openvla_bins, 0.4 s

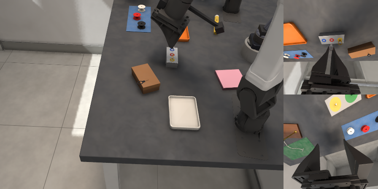R 46 -485 970, -7 68 73, -22 70 -67, 75. L 95 -154 749, -34 54 77, -39 66 -64, 11. Camera 501, 4 -68 -73

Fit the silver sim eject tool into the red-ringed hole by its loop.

128 128 128 128 128 128 255 127 129 130 128 127 128 3
